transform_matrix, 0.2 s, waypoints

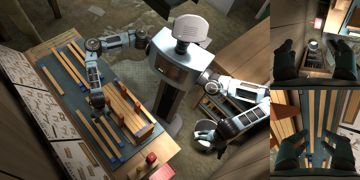R 500 -175 198, -2 0 -100, 98 -22 -2, 34, tips 19 -25 131, 19 25 131, -19 25 131, -19 -25 131. L 332 381 372, 0 0 -100, -5 -100 0, 112, tips 19 66 131, 19 -66 131, -19 -66 131, -19 66 131. Base. Camera 821 243 1414, -42 -27 -87, -61 79 5
right matrix: 0.218 0.976 -0.015 0.500 0.976 -0.218 0.002 -0.175 -0.001 -0.015 -1.000 0.198; gripper: 0.034; thumb: 0.019 -0.025 0.131; index: 0.019 0.025 0.131; middle: -0.019 0.025 0.131; ring: -0.019 -0.025 0.131
left matrix: 0.999 -0.053 0.002 0.332 -0.053 -0.999 0.002 0.381 0.002 -0.002 -1.000 0.372; gripper: 0.112; thumb: 0.019 0.066 0.131; index: 0.019 -0.066 0.131; middle: -0.019 -0.066 0.131; ring: -0.019 0.066 0.131
base: 0.000 0.000 0.000

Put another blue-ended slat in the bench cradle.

right matrix: 0.222 0.975 0.001 0.566 0.975 -0.222 0.001 -0.188 0.002 0.001 -1.000 0.143; gripper: 0.033; middle: -0.019 0.026 0.131
left matrix: 0.999 -0.053 0.000 0.332 -0.053 -0.999 0.001 0.381 0.000 -0.001 -1.000 0.372
